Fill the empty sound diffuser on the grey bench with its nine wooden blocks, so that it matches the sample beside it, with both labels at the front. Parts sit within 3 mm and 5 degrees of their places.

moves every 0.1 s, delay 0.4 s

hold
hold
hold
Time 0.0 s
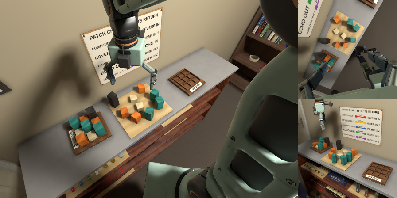C555 R486604338500600500599500484138e530503269

Re504500502
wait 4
B501499505
B503496515
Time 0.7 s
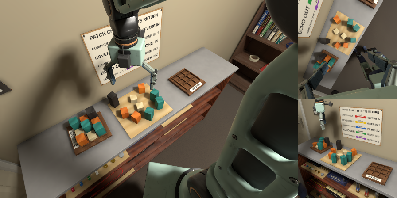C555 R486604338500600500599500484138e531503270

B505492526
B506489536
B508487546
B510485554
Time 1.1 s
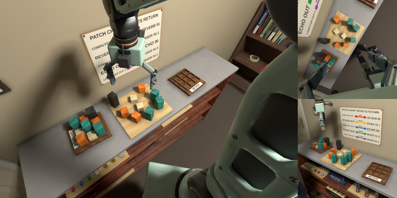C555 R486604338500600500599500484138e531503270

B512483562
B513481568
B514480572
B514478576
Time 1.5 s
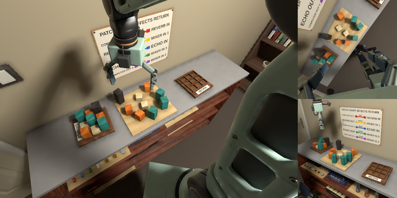C554 R486604338500600500599500484138e531503270

B515478578
B515479576
B514480575
B513481570
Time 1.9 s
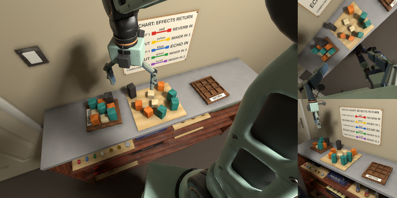C554 R486604338500600500599500485138e531503270

B512482565
B511483559
B509486550
B508488542
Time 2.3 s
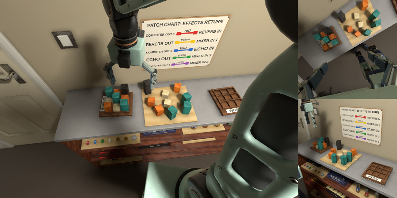C555 R486604338500600500599500485138e531503270

B506491532
B504494521
B501497510
hold
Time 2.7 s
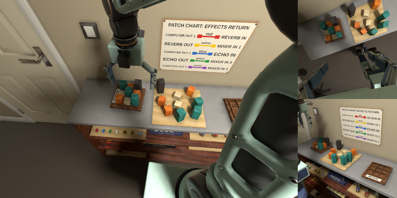C555 R486604338500600500599500485138e530503270

hold
hold
hold
hold
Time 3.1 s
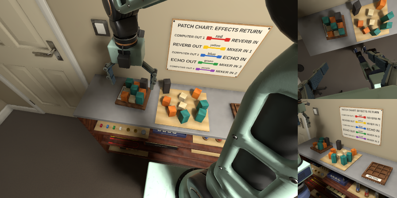C555 R486604338500600500599500485138e531503270

R510508504500502500460
R522517508500503500460
R533525512500505500460
R540530515500506500460
R542532515500506500460
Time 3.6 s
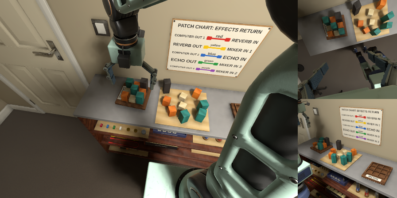C555 R486604338500600500599500484138e531503270

R542532515500507500460
R543532515500507499472
R542532516501506499500
R543533516501507500500
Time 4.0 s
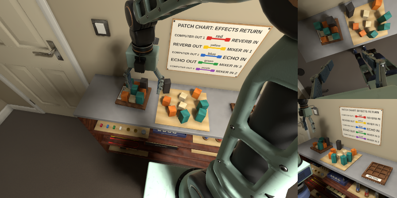C554 R499615344500600500597500477101e532503274

R543533515500507500500
R542532515500506500500
R543533516501507499500
R543533516501507499500
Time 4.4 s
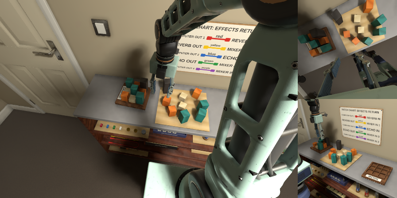C555 R517629350500600500595500468058e533506283

R541531515501506499500
R535527512501505500500
R525520509501504500500
R513511505
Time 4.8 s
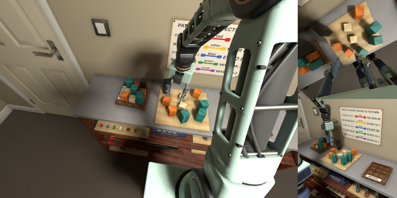C555 R536644357500600499591500458058e537512296

hold
hold
hold
R497510500500501500500
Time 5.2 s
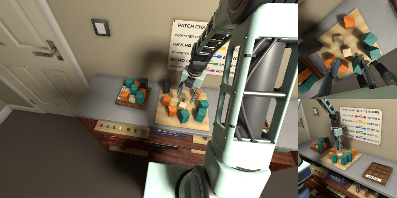C555 R551656363499600500587500451058e543519307

R495522499
R496533499
R499536500
R500528500
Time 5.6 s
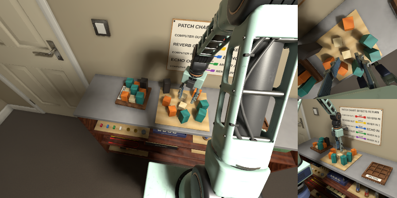C555 R552656364500600500587500451058e544520308

R500516500
R500506500
hold
hold
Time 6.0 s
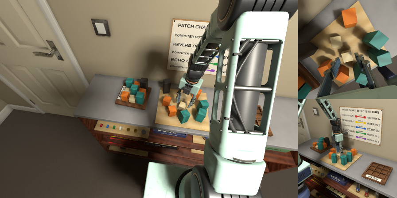C555 R551669363500600500587500450058e544526315

R500500500500500500460
R500500500500500500460
R500500500500500500460
R500500500500500500460
R500500500500500500460
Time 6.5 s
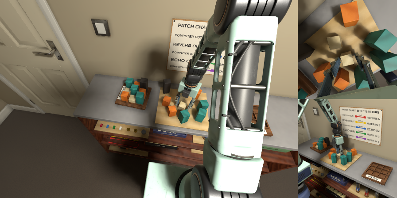C555 R551673363500600500587500450058e544529318

hold
hold
hold
R500488500
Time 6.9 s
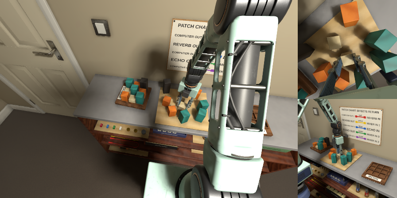C555 R551673363500600500586500450039e544529318

R500475500
R502462499
R507456499
R521458497499498500500
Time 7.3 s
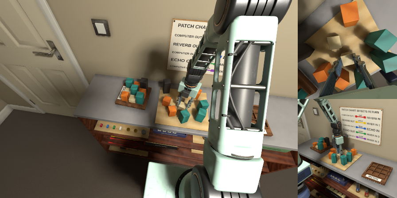C555 R551673363500600500586500450039e544529318

R536467494499496500500
R547480493500495500500
R551491491500495500500
R551499491500494500500
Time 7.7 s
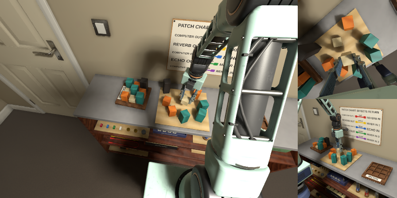C554 R553656363500600501587500450039e544520308

R552503491499494499500
R552505491500494499500
R552506491500494499500
R553506491500494499500
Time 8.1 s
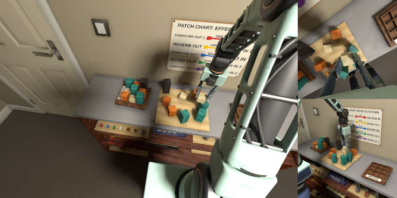C555 R574648360499600501590501457039e552516302

R552506491500494500500
R551506491500494500500
R552506491500494499500
R551506491500494499500
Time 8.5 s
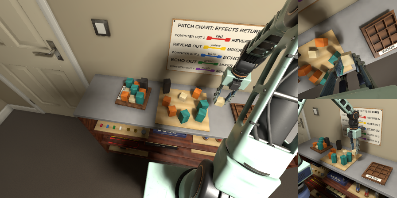C554 R597650356500600500594500466039e564519302

R552506491501494499500
R551506491501494500500
R550507491500494500500
R551510491500493499500
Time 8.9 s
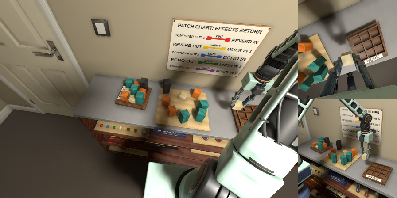C555 R620653352500600499597500475039e576525302

R548512492500494499500
R538514493500496499500
R524515496501498499500
R511510499
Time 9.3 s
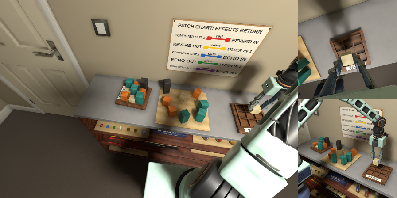C555 R642656349499600500599501485039e590533301

hold
R500499500
hold
hold
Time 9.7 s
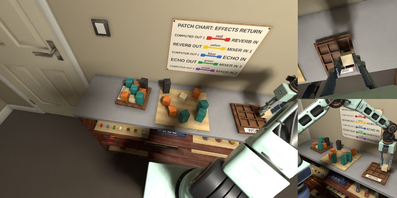C555 R657662346499600500600501490039e600544301

hold
R496504502
R493509504
R494512503
R498512500
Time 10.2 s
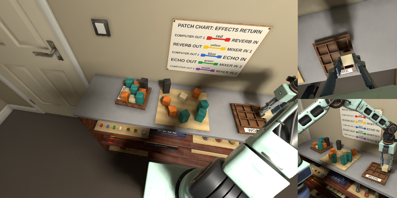C555 R657662346500600500600500490039e600544301

R500512500500499500500
R500510500
R500506500
hold
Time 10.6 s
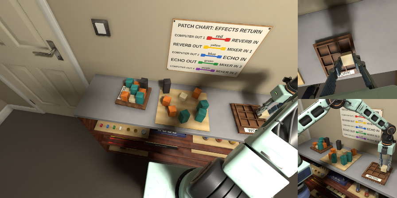C555 R656665347500600500600500490039e600545302

hold
R500501500500500500519
hold
R500500500
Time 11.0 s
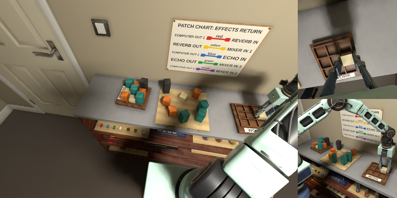C555 R656670347500600500600500491039e601548303

hold
hold
hold
hold
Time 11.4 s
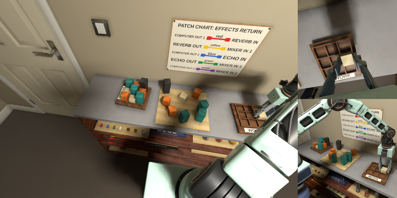C555 R656670347500600500600500491050e601548303

hold
R500487500
R498472501
R491460503500501500500
R481456507
R468463512500503500500
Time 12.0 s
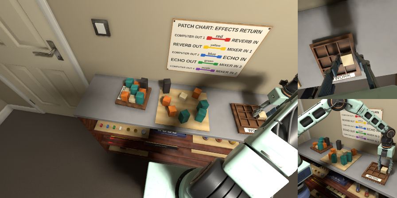C555 R655669347500600500600500491058e601548303

R457475515500506500500
R451485517499507501500
R450492517499507501500
R448497518500507501500
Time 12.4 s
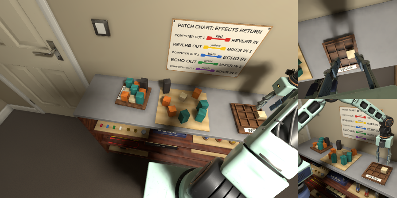C555 R650652350501600501599499490058e595538300

R449499518500507500500
R448500519500507501500
R449500518499507501500
R450500517499507500500
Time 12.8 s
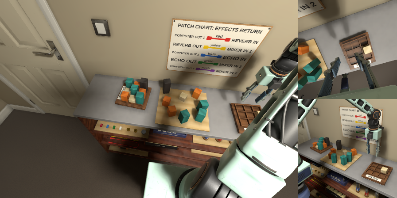C555 R628646357501600500598499479058e582528301

R447501518500507500500
R448500518501506501500
R448500518500506501500
R448500518500507501500
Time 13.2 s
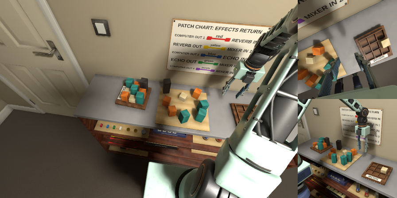C555 R605646364500600500595500468058e570524305

R448501518500507500500
R447502518500507500500
R449504517500506500500
R461507514500505501500
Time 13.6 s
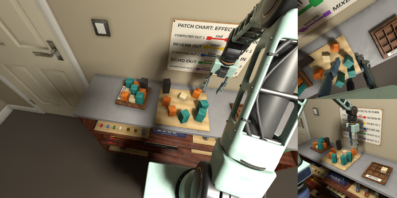C555 R582646372500600500591500459058e558522308

R471508510500503501500
R485505505
hold
hold
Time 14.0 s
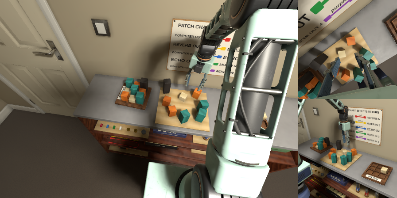C555 R559647379501600500587499450058e547523311

R501500500
R500502500501501500500
R500510500500504500500
R500519501500506500500
